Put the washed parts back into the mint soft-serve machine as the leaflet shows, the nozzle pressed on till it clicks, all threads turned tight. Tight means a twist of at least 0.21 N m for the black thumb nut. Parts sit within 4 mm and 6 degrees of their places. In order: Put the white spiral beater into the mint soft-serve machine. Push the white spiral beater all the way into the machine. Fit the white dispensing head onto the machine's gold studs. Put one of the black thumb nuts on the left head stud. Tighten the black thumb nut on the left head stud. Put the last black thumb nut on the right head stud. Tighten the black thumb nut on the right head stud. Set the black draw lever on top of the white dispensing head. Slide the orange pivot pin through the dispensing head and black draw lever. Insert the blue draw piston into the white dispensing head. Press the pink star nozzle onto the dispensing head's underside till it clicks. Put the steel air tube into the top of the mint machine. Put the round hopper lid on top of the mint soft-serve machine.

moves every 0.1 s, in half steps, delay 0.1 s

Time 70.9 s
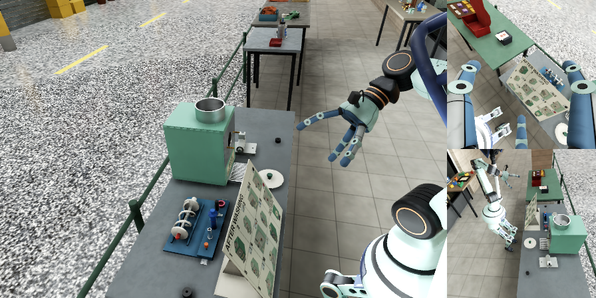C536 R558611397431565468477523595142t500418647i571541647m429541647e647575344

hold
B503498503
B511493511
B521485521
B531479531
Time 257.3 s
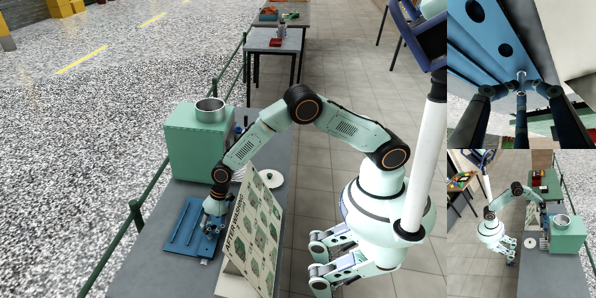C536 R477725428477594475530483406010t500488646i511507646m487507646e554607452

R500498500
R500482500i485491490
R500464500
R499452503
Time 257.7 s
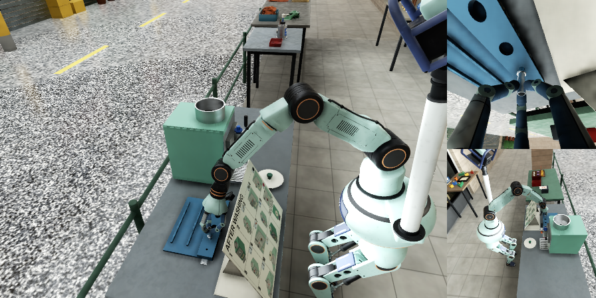C536 R477721428477594475531483406010t500488646i511506646m488507646e556605452

R499442510499504498500
R494426529497508495500
R492412549498512492500
R490402569498516489500
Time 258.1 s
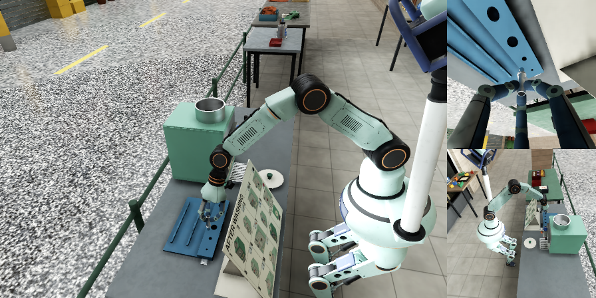C536 R476706434478594475525481405010t500488646i511506646m488507645e561597455

R490398578497520488500
R490398585496522489500
R491400587497522490500
R493402586498524492500
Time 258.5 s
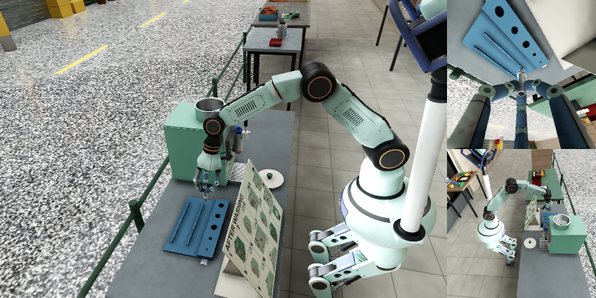C536 R474683452482595476507477403010t500488646i511506646m488507645e566592462

R495400589499526494500
R496404588500526496500
R498402592501526497500
R501406588500526500500
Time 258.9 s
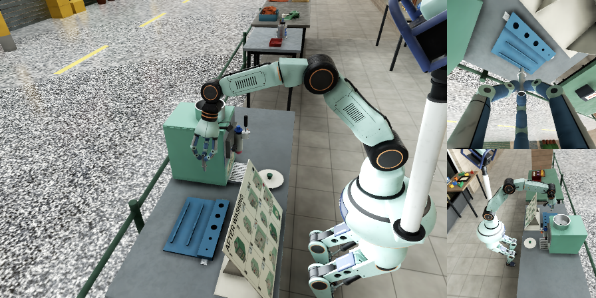C536 R473662472481596479487477404010t500488646i511506646m488507645e570589469

R502404590500528500500
R504402593501528502500
R506408592503528505500
R508410593502530508500
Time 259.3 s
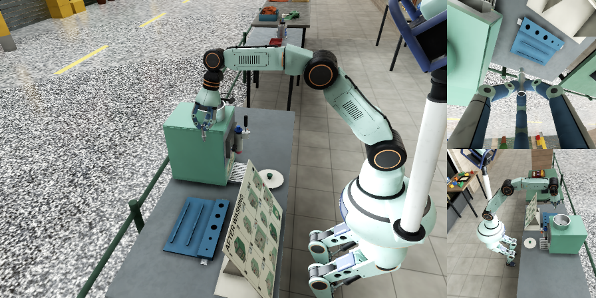C536 R474640492475596485467477408010t500488646i511506646m488507645e572588475

R510416596505532509500
R512426607508534509500
R514444610510532508500
R514472615510532506500
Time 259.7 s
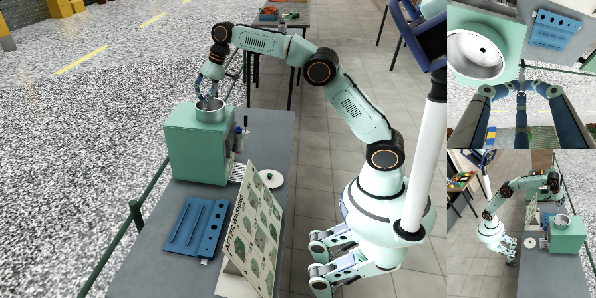C536 R477624515466594497447478418010t500488646i511506646m488507645e573590482

R512506607511528503500
R507534579507520500500
R503550549504512500500
R501558521
